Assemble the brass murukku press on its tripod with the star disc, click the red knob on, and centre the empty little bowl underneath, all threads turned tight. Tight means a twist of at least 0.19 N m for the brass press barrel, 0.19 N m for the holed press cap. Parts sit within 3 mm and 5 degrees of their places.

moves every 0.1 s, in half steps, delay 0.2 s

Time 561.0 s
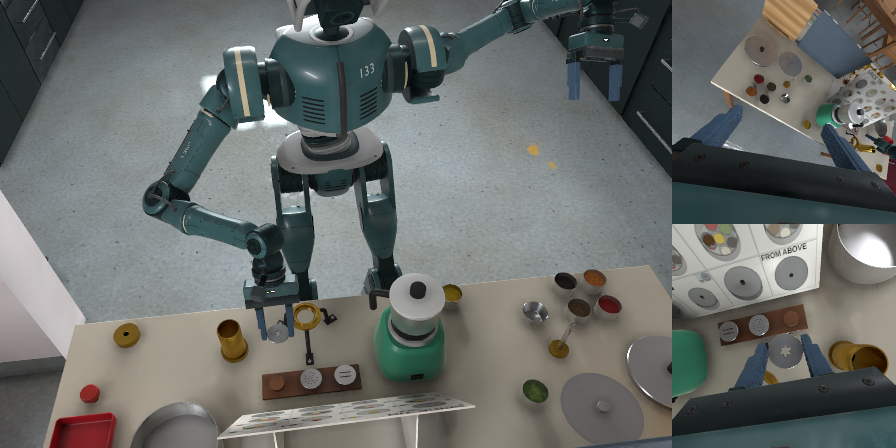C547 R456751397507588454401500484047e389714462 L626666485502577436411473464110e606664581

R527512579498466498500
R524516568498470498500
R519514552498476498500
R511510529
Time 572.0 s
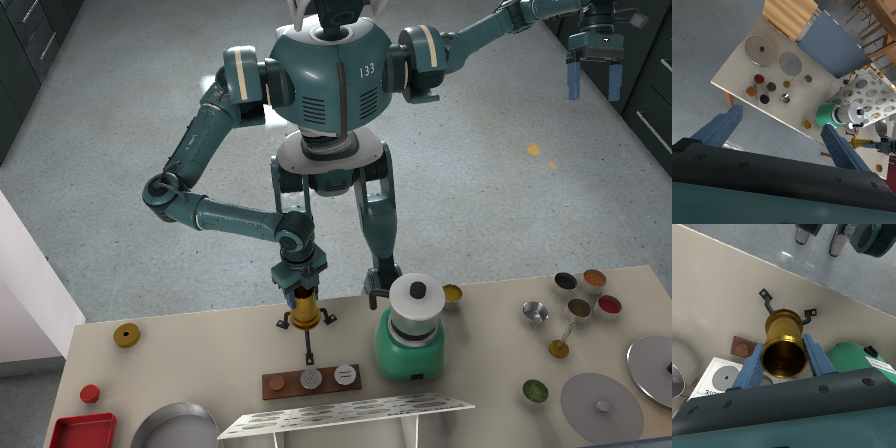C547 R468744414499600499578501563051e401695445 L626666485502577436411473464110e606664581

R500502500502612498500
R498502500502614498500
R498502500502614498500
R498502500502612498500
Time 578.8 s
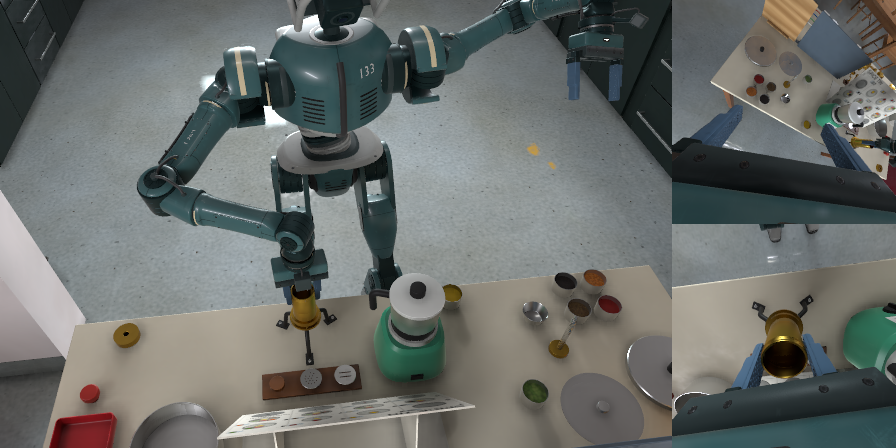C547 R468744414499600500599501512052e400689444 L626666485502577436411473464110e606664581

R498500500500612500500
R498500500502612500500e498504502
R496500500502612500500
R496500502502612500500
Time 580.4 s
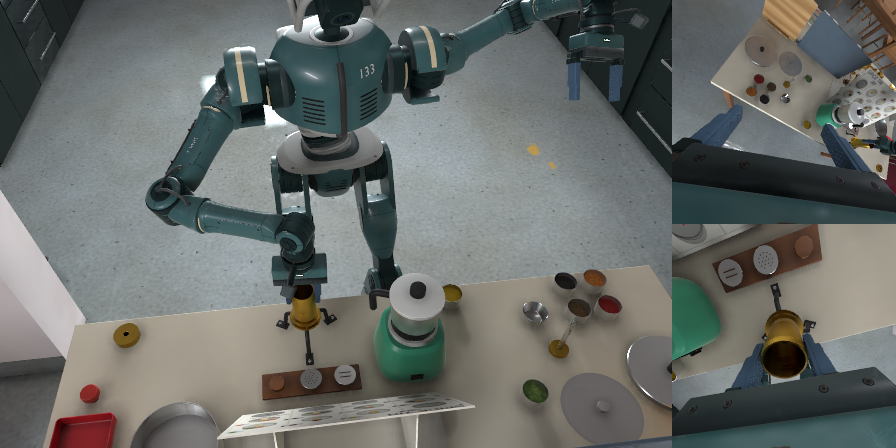C547 R468745413499600499400499506052e401698446 L626666485502577436411473464110e606664581

R500500504502610498500
R500500504500612498500
R500500504500612498500
R500500502500604498500
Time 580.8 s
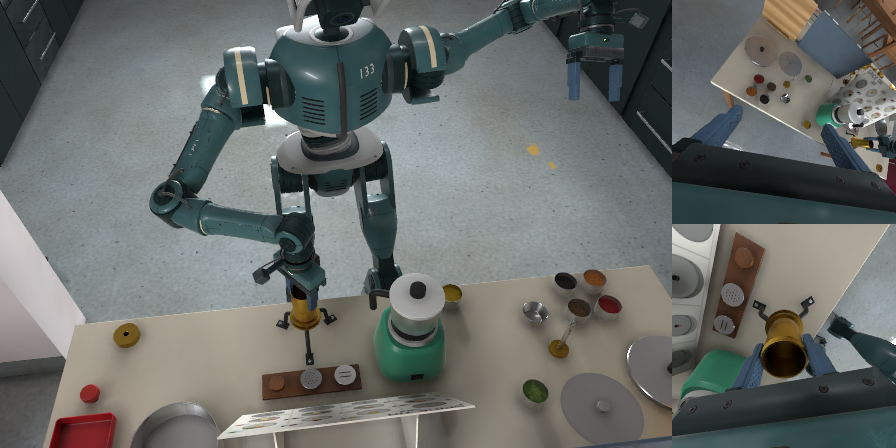C547 R468745414499600499436500577052e402702447 L626666485502577436411473464110e606664581

R500500502500566498500
hold
hold
hold
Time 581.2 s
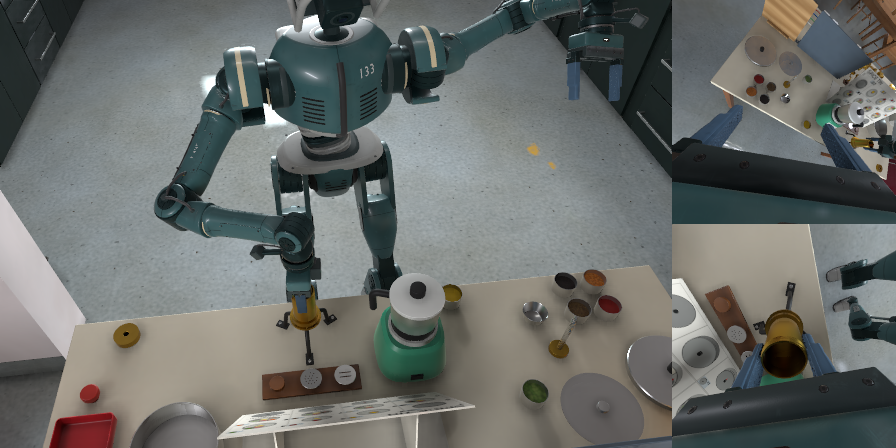C547 R468745414499600499500501600052e403705448 L626666485502577436411473464110e606664581

R500500502500500498511
hold
hold
hold
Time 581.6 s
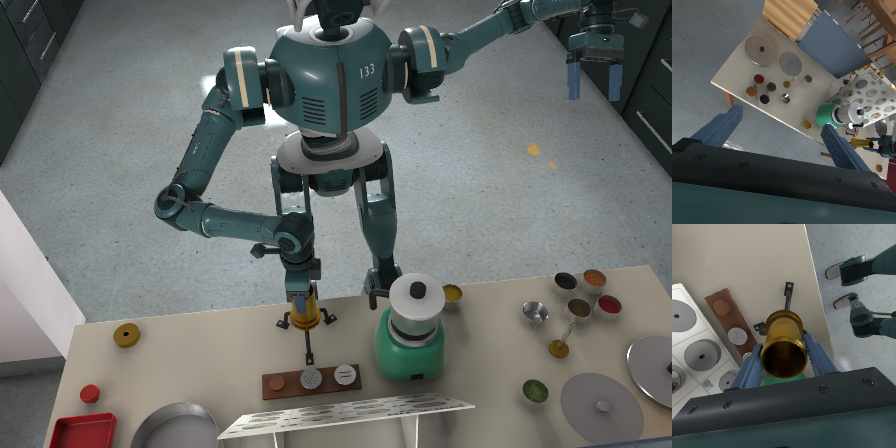C547 R468745414499600500502500600059e403705448 L626666485502577436411473464110e606664581

R502500498500474500500
R502500500500430500500
R500498500500400500500
R500500500498390500500
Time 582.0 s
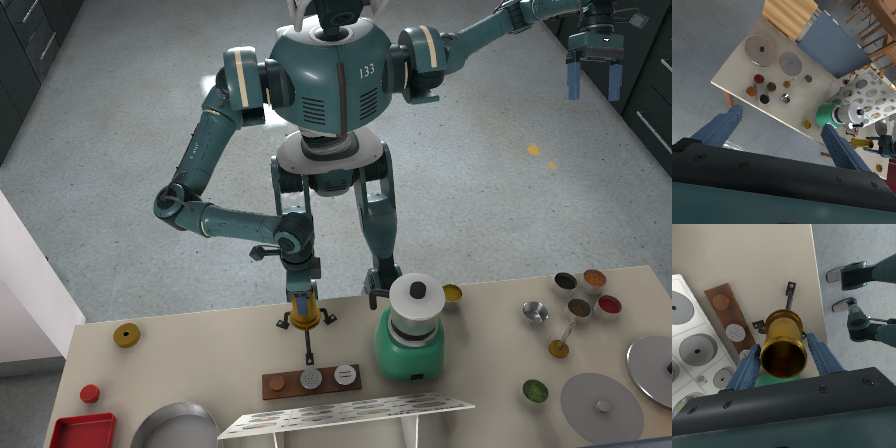C547 R468745414500600499488500599063e403705448 L626666485502577436411473464110e606664581

R500500500498388500500
R500500502500388500500
R500500500500390500500
R500500500498390500500
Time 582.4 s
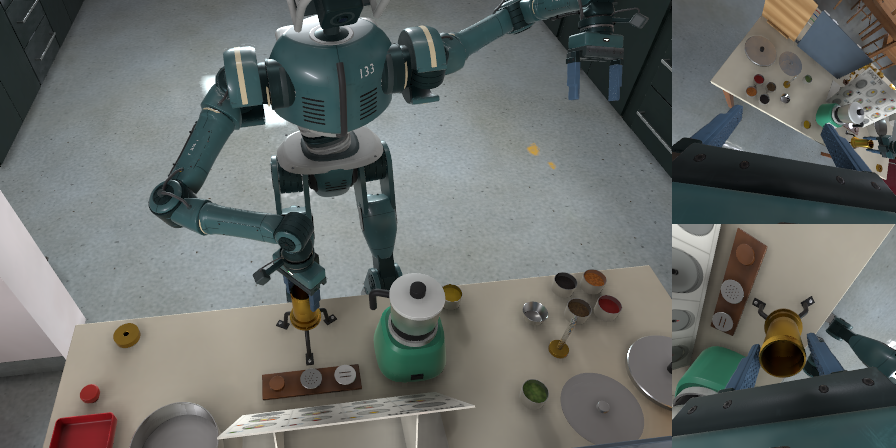C547 R468745414500600499419500559063e402701447 L626666485502577436411473464110e606664581

R500500500498388500500
R500500500500388500500
R500500500500388500500
R500500500500390498500
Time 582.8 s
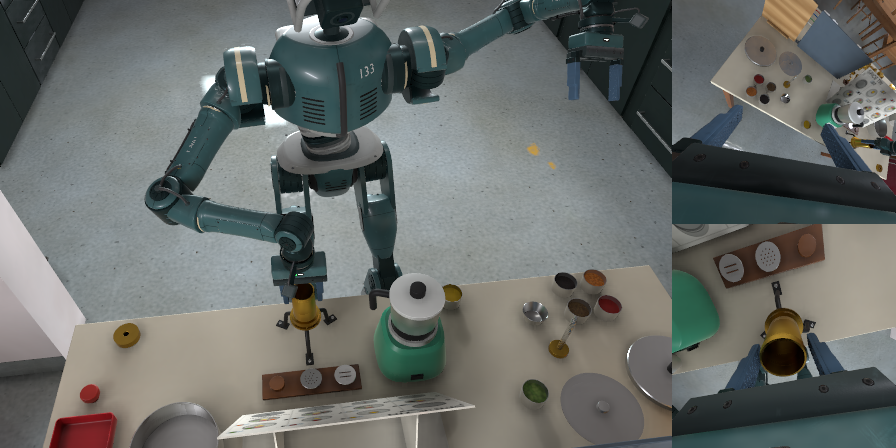C547 R468745414500600499402500481063e401698446 L626666485502577436411473464110e606664581

R500500500500388498500
R500500500498388500500
R500500500498388500500
R500500500500388500500
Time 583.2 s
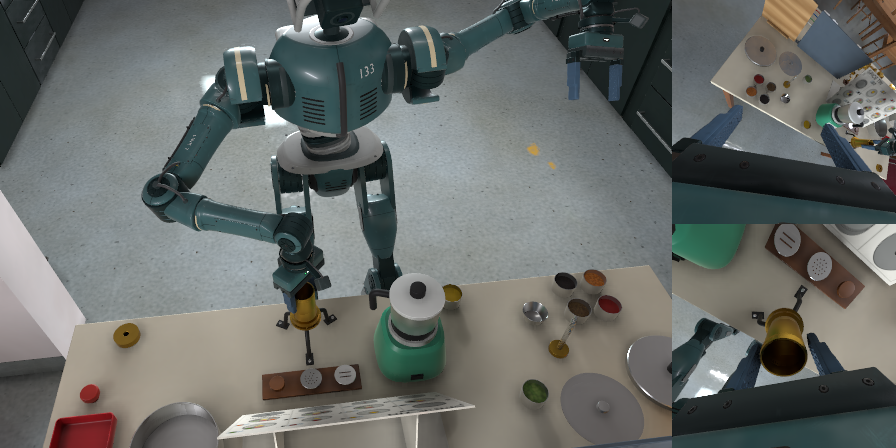C547 R468745414500600500448500415063e400695445 L626666485502577436411473464110e606664581

R500500500500388500500
R500500500500388500500
R500500500500390500500
R500500500500390500500
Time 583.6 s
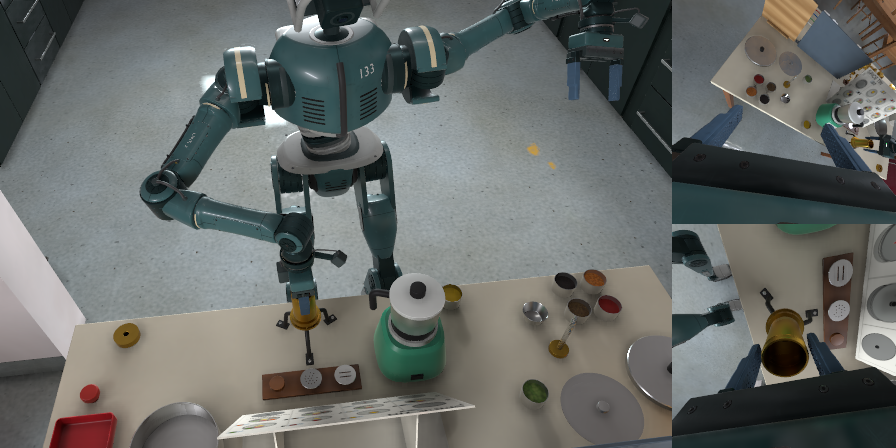C547 R468745414500600500528500404063e400693445 L626666485502577436411473464110e606664581

R500500500500388498500
R500500500500388498500
R500500500498388500500
R500500500498390500500
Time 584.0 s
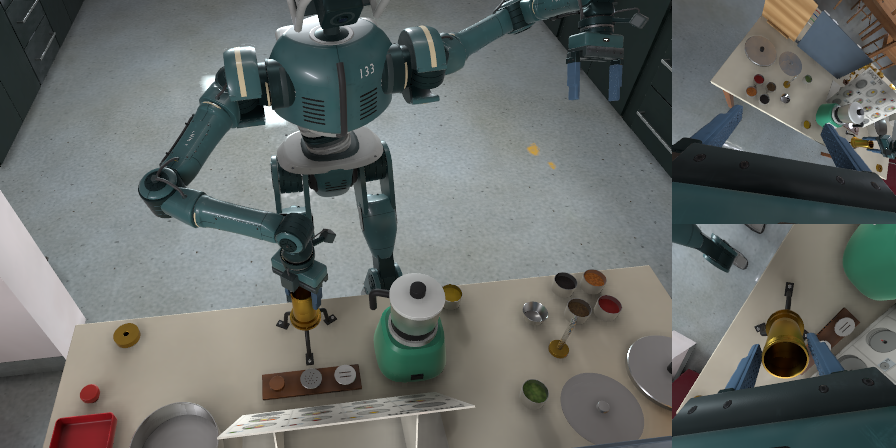C547 R468745414500600500589500455063e400690444 L626666485502577436411473464110e606664581

R500500500500390500500
R500500500500388500500
R500500500500412500479
R500500500500458500500
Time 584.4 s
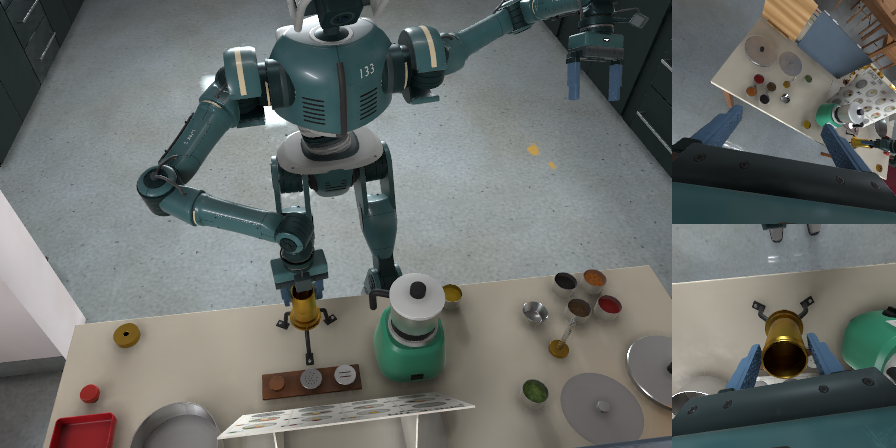C547 R468745414500600500594500535063e400688444 L626666485502577436411473464110e606664581

hold
R500500500500500500500
hold
hold
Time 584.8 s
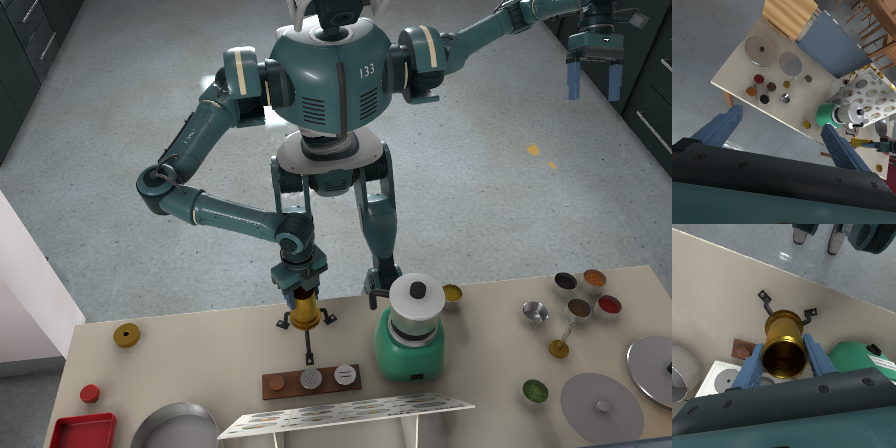C547 R468745414499600500579501561052e400688443 L626666485502577436411473464110e606664581

R500500500500524500500
R500500500500568500500
R500500500500600500500
R500500500500610500500
R500500500500612500500
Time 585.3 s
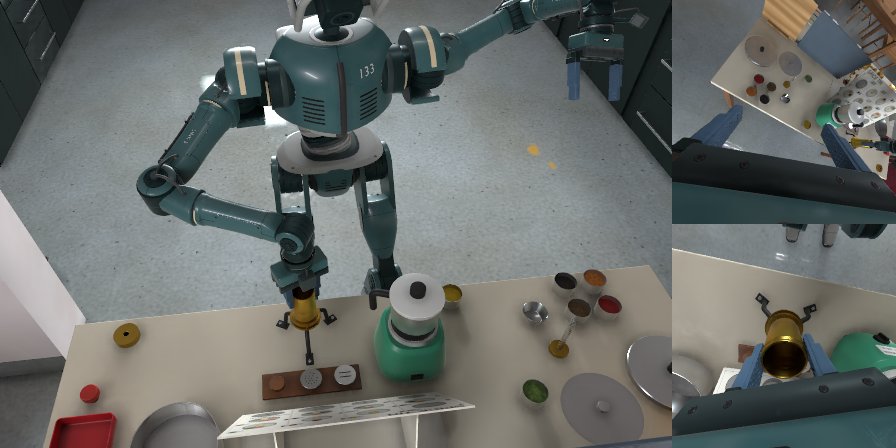C547 R468745414499600500591501541052e400688444 L626666485502577436411473464110e606664581

R498500500502612500500
R498500500502612500500e498502502
R498500500500612500500
R498500500500612500500
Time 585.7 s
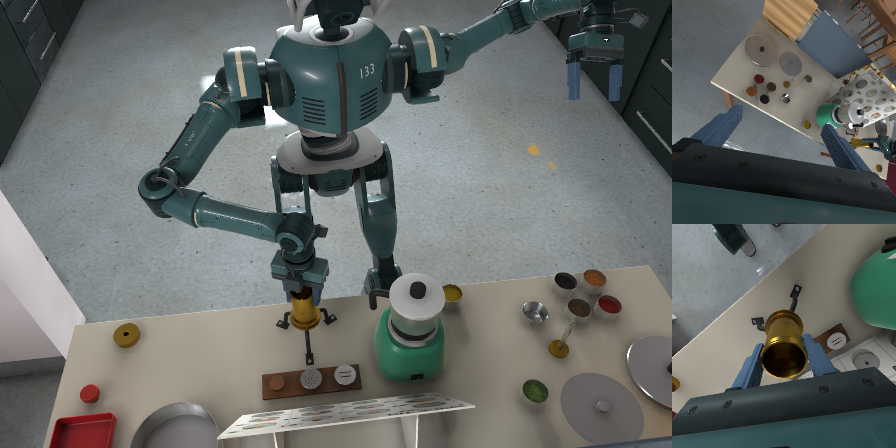C547 R468745414500600500592500461052e400690444 L626666485502577436411473464110e606664581

R496500502502610500500
R496500502502610500500
R496500502502612500500
R496500502502612500500
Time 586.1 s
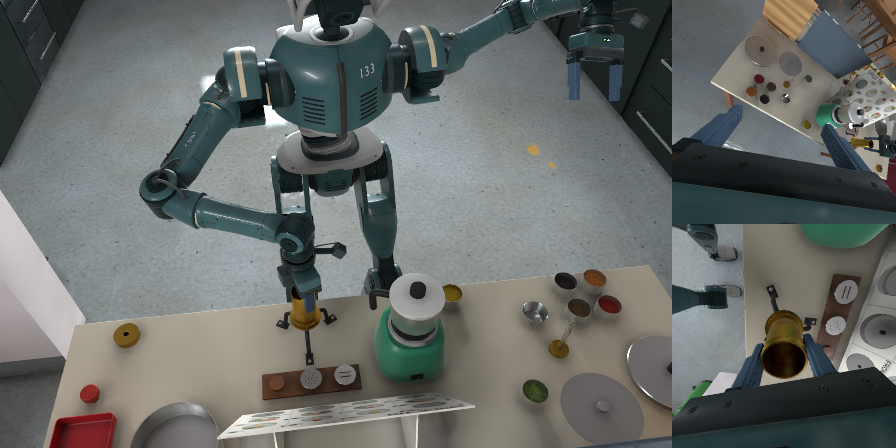C547 R469745414500600499534499406052e400692444 L626666485502577436411473464110e606664581

R496500504502612500500
R496500504502612500500
R496500504502612500500
R496500504502612498500
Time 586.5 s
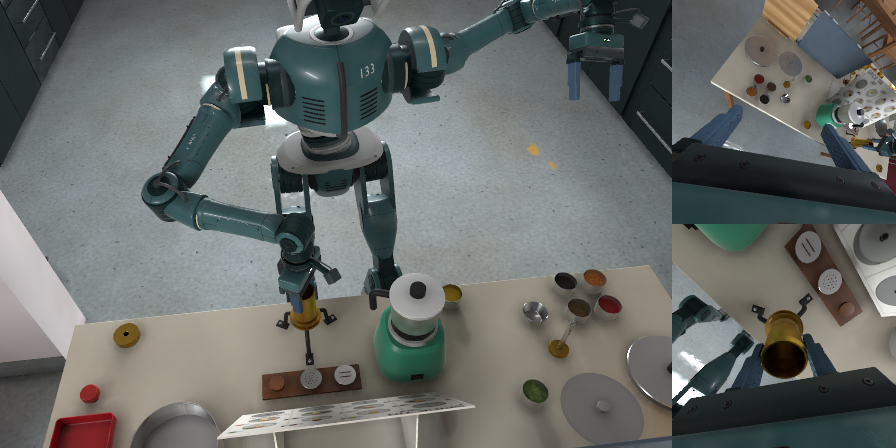C547 R469745413500600499454499411052e400694445 L626666485502577436411473464110e606664581

R498500504502612498500
R497498506504610498500
R497498506504610498500
R497498506502612498500
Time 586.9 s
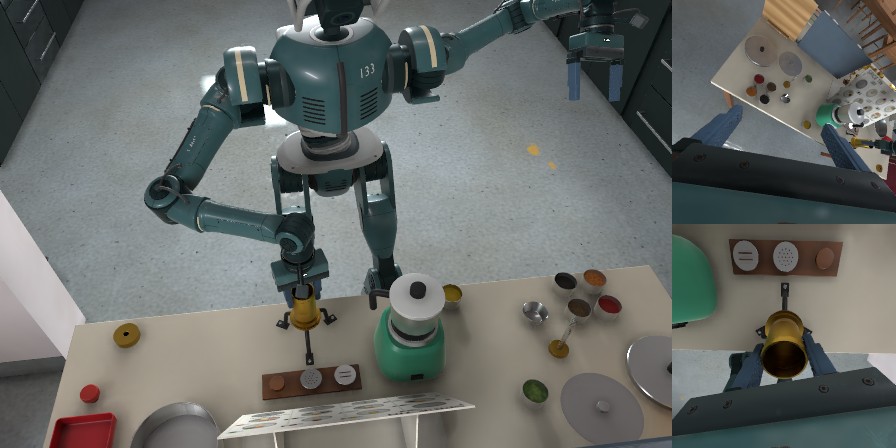C547 R468745413499600498403499475052e401697446 L626666485502577436411473464110e606664581

R500498504502612498500
R500498504502612498500
R500498504500610498500
R500498504500612498500
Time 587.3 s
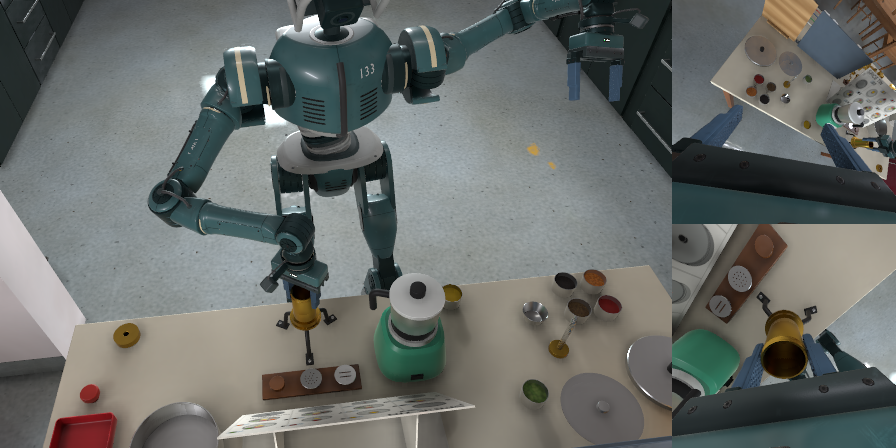C547 R468745413499600499416500554052e402700447 L626666485502577436411473464110e606664581

R500498502500612498500
R498498502500588498500
R498500502500548500500
R498500502500518500500
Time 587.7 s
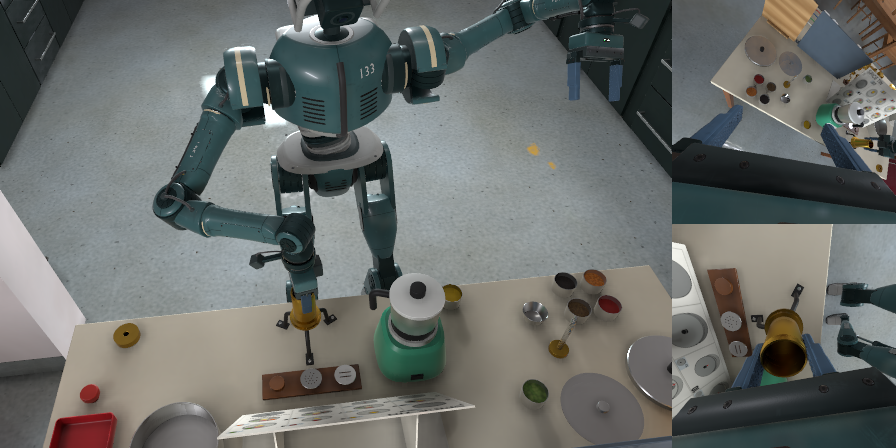C547 R469745414499600499480501598051e403704448 L626666485502577436411473464110e606664581

hold
hold
R500500502500500500516
hold
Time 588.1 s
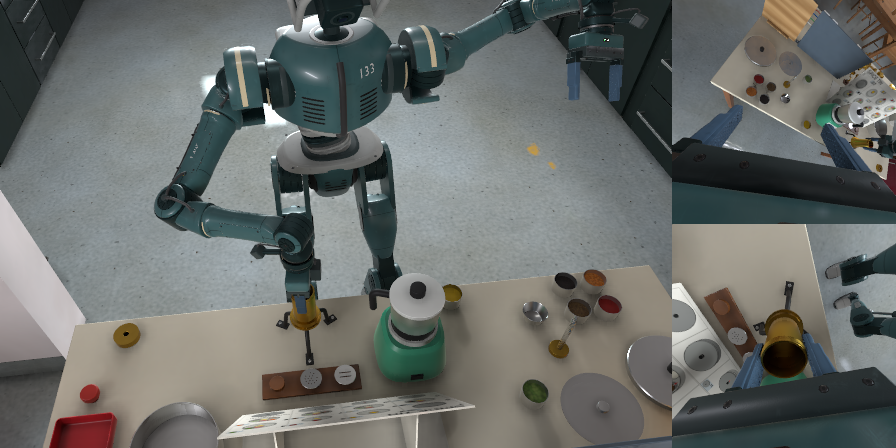C547 R468745414500600499502501600051e403705448 L626666485502577436411473464110e606664581

hold
hold
hold
hold
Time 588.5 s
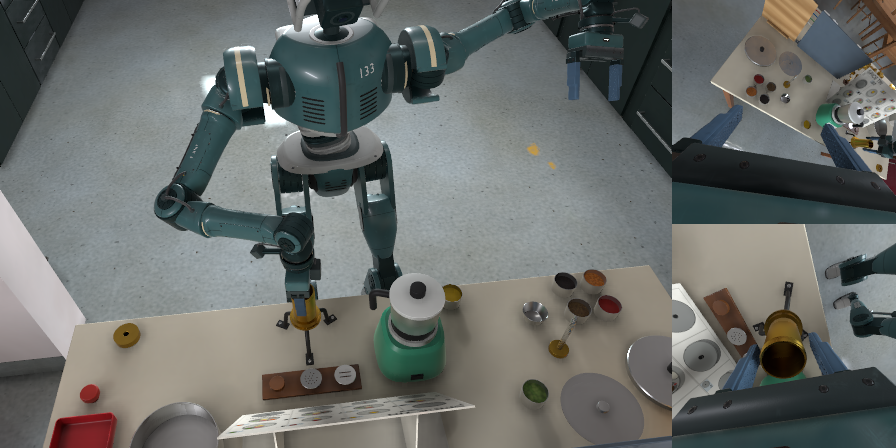C547 R468745414500600500502500600067e403705448 L626666485502577436411473464110e606664581

R500500500500454500495
R500500500500408500500
R500500500498390500500
R500500500498388500500
R500498500500388500500
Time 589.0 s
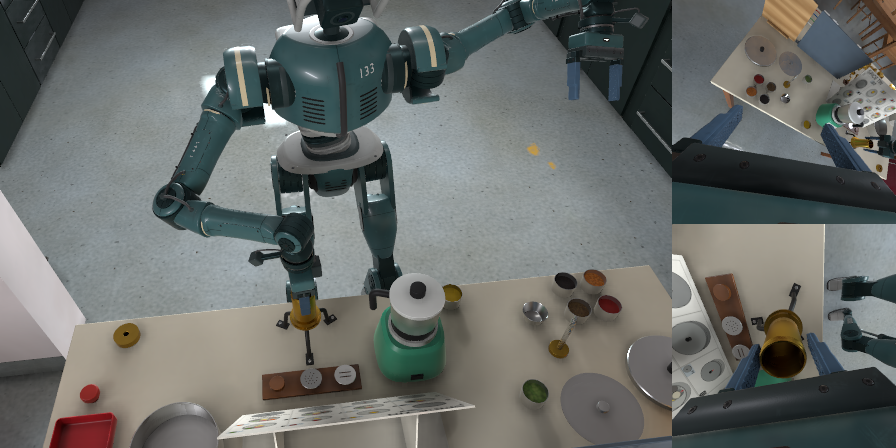C547 R468745414500600500469500595062e403704448 L626666485502577436411473464110e606664581

R502500500500388500500
R500500500500388500500
R500500500500396500480
R500500500500434498500
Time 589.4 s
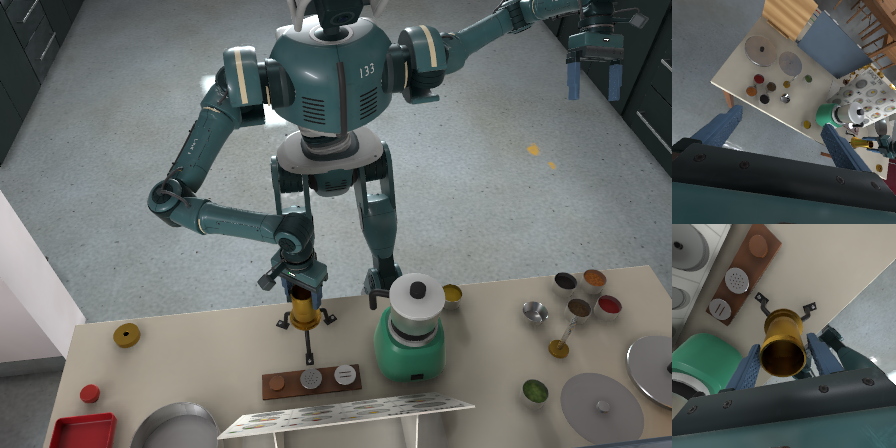C547 R468745414500600499409500542062e401700447 L626666485502577436411473464110e606664581

R500500500
R498500500500496500500
R498500500498508500500
R498500500500546500500
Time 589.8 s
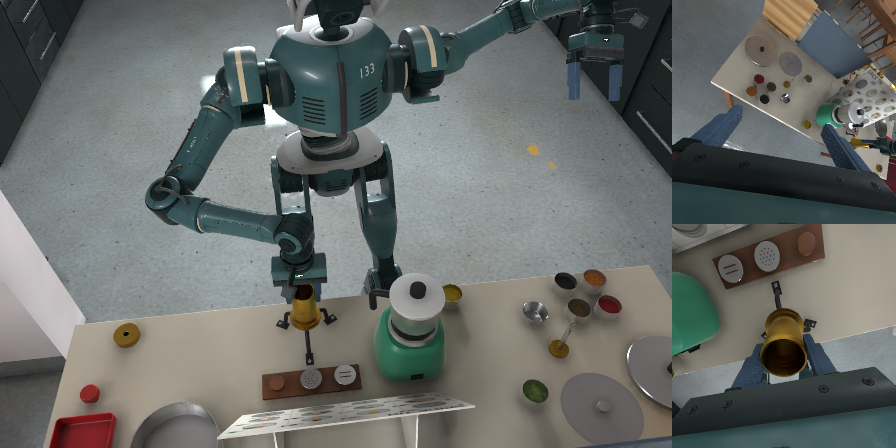C547 R468745414500600500400500493052e401698446 L626666485502577436411473464110e606664581

R498500500500588498500
R498500500500610498500
R498500500500618498500
R498500500502618498500
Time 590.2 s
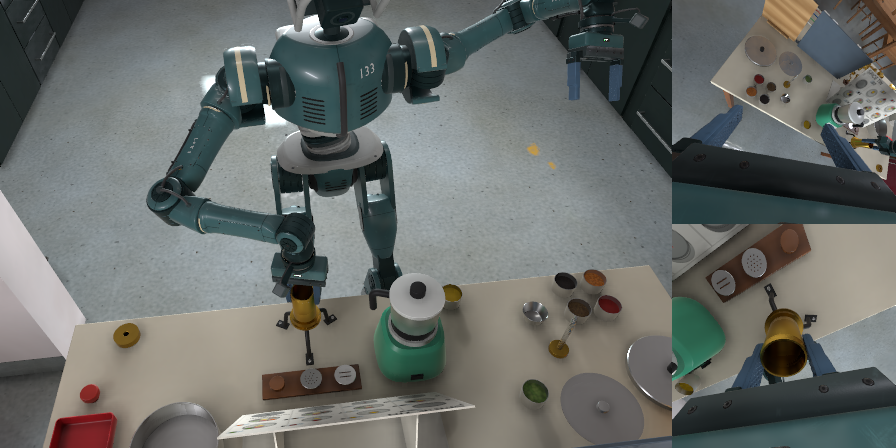C547 R468745414499600499403500523052e401699446 L626666485502577436411473464110e606664581

R498502502502620498500
R498502500500618498500
R498502502500610500500
R498500502500570500500
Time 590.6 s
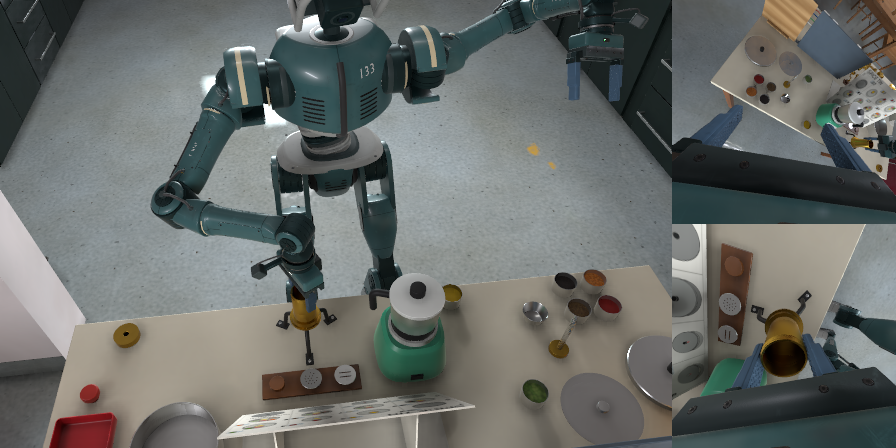C547 R468745414500600500451500587052e402703447 L626666485502577436411473464110e606664581

R500500502500530500500
hold
hold
R500500502500502498516
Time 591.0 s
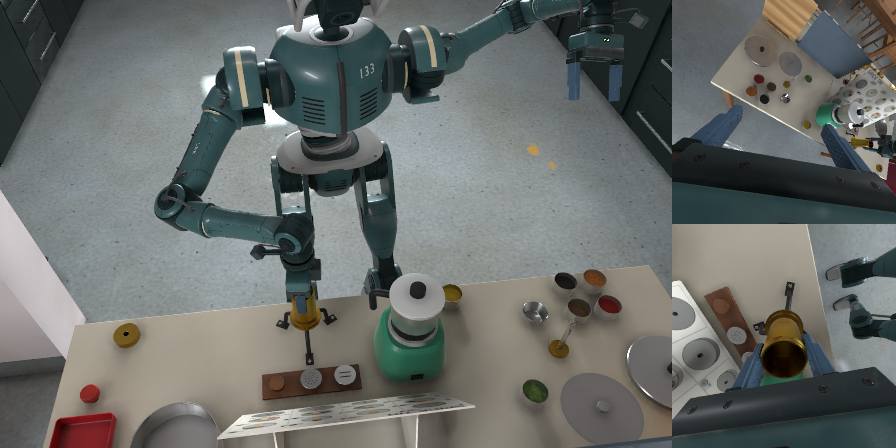C547 R468745414499600499501501600051e403705448 L626666485502577436411473464110e606664581

hold
R500500500500500500500
hold
hold
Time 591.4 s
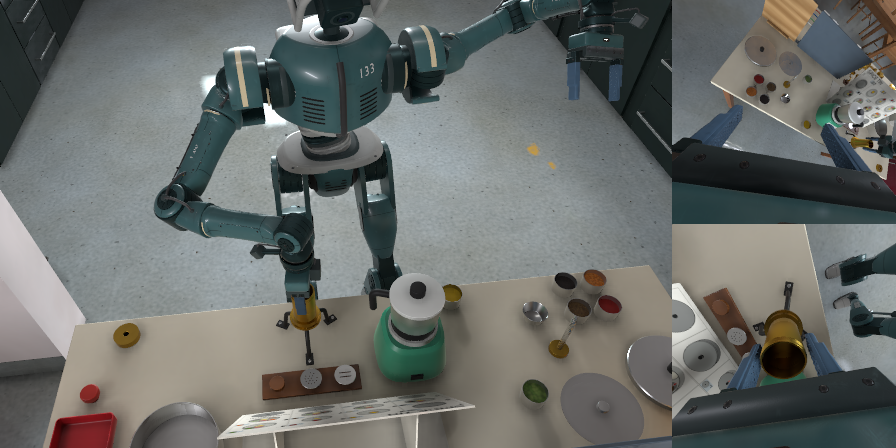C547 R468745414500600500502500600064e403705448 L626666485502577436411473464110e606664581

hold
R498470500 L505522484502500498460
R490444499500494500521 L513546467504498498460
R462452495500468500500 L516568453506498497460
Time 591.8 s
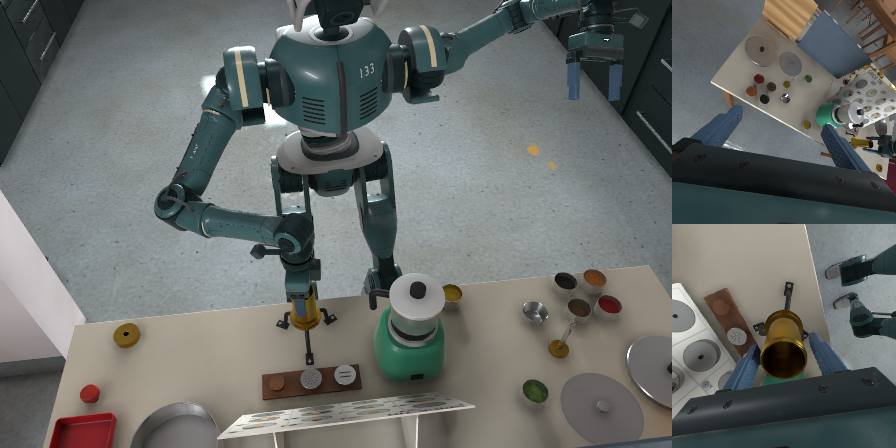C547 R468745414499600500502500600067e403705448 L626666485503577436411473464109e606664581

R430482492500438500500e435452512 L517578445506498497460
R413508490500416500500e419456527 L513580439507498495464
R407526490500404500500e424472537 L512580437508498495500
R406534492500398500500 L508578432508498495500
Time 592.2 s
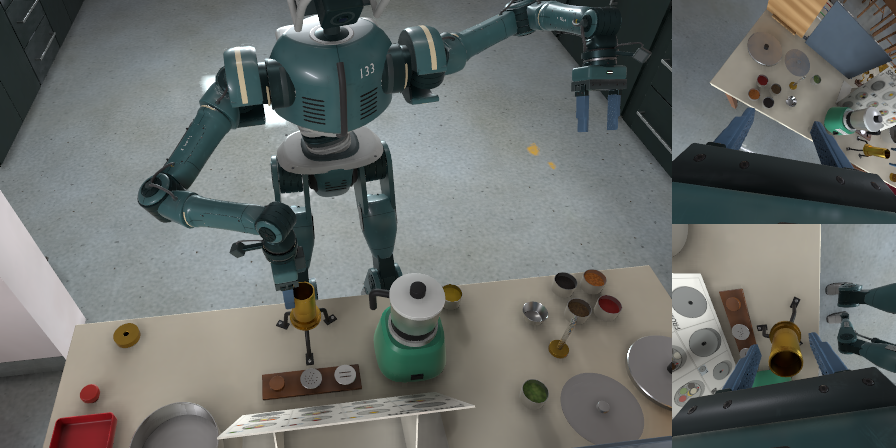C547 R458737413500600499471501596067e396698449 L629681475505580440410477462074e608663577

R406534492500396500500 L502576430507496495500
R406534494500396500500 L494572429507496495500
R406534496498398500500 L488570427508498495500
R406532498498398500500 L485566424508498495500
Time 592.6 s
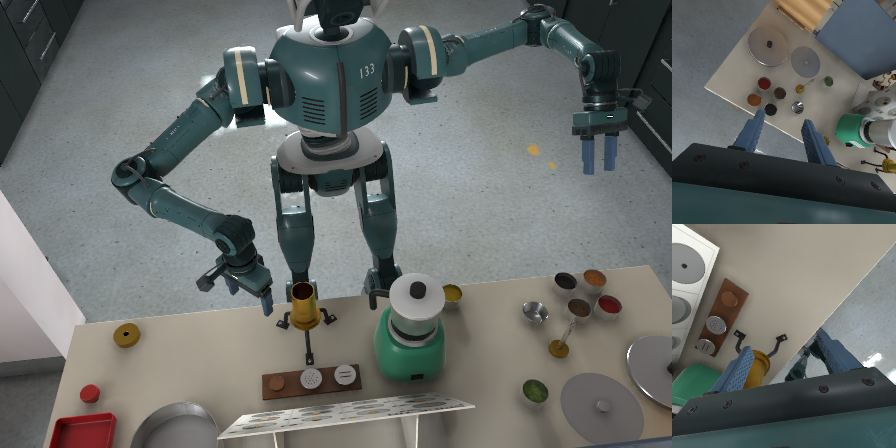C547 R437744411500600500413500550088e381694457 L630698460509583445410482459051e615664565

R406532498500396500500 L481564422507496495500
R404532499500396500500 L477560422507496495500
R404532499498396500500 L475560421507498495500
R405530502498398500500 L473558423508498495500
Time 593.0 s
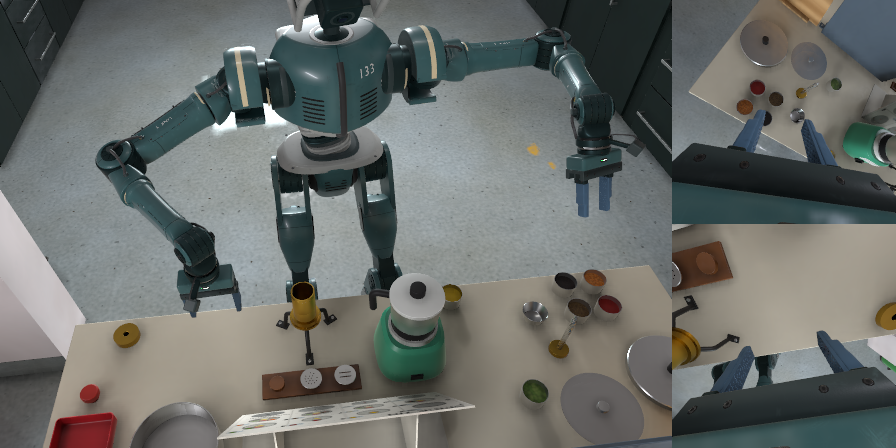C547 R417751411500600500403500476088e371690467 L627712443513586450411488457051e620671548

R405530502498398500500 L473560423508498497500e494536409
R405532502500396500500 L471558421506498497500e486534406
R403532501500396500500 L471556419507498495500
R403532501498396500500 L471556423507498495500
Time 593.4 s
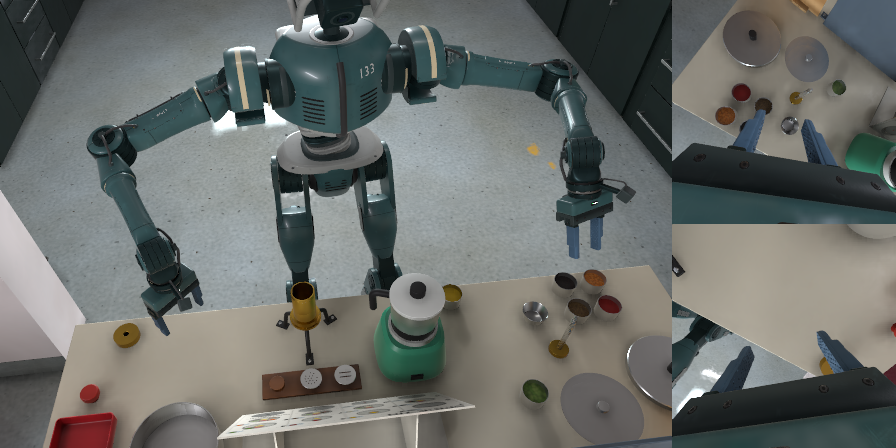C547 R396758411500600499446500416088e364686476 L621725427516588456411493455051e620680528

R405530502498398500500 L472552427507498495500
R407530504498400500500 L477542442504498496500
R411530502498402500500 L484530456504498496500
R423526503498416502500 L494516477
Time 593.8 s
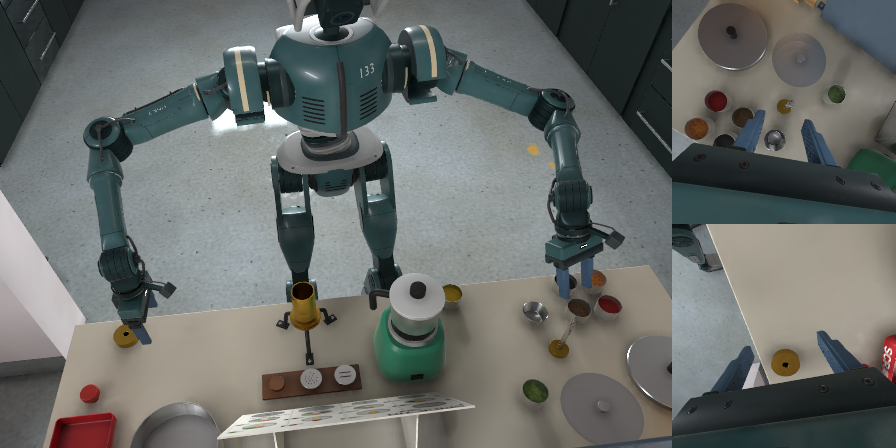C547 R375764412500600500519500402088e361685481 L614737410519590461412499453051e615688508

R442520501500434502500 L499504492
R466510501500462500500
R488502501500486500500
R498500500
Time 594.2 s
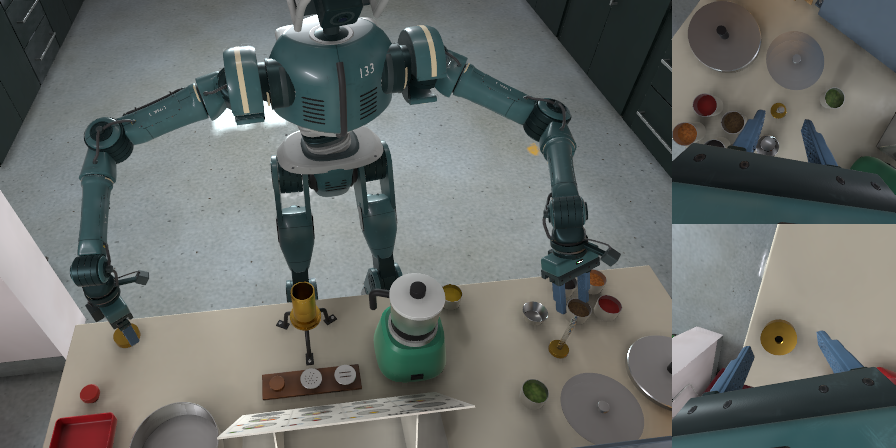C547 R360770413500600500568500427088e361685482 L613740406521590462412500453051e611690501

hold
hold
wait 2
L509524489
L518548479500500500474
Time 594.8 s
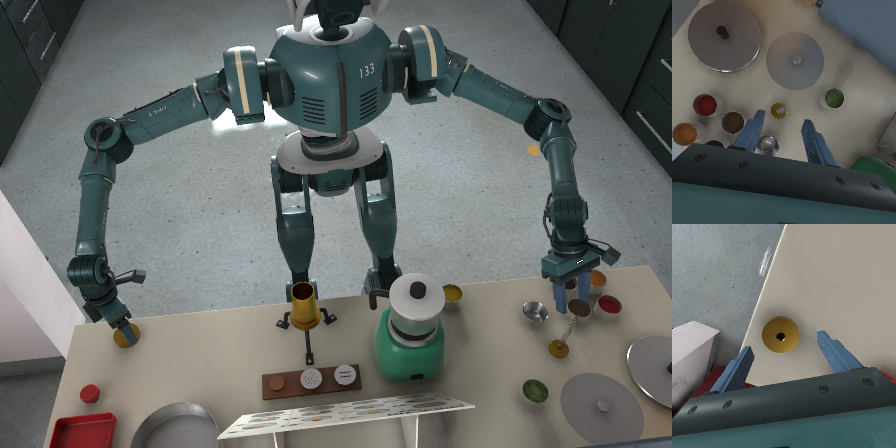C547 R360770413500600500570500429088e361686482 L613740406521590462412500453051e611690501

L514558481
L507554491
L502544496
L502532498
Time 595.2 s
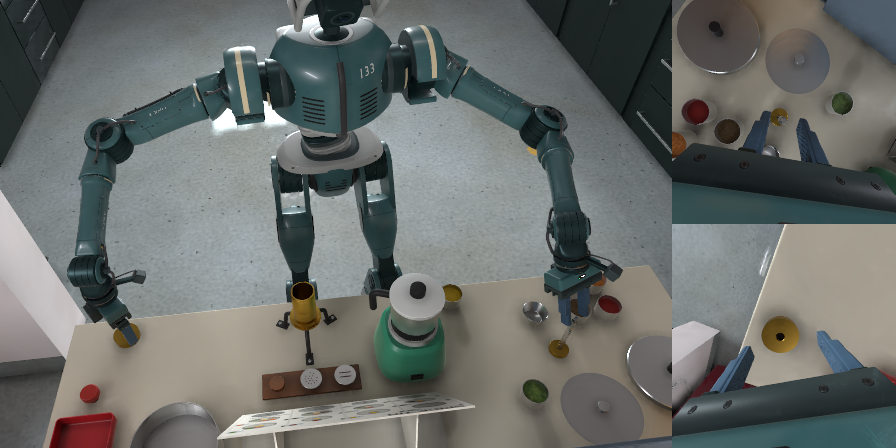C547 R360770413500600500570500429088e361686482 L616749403520590462412500453033e609693499

L500518500
hold
hold
hold
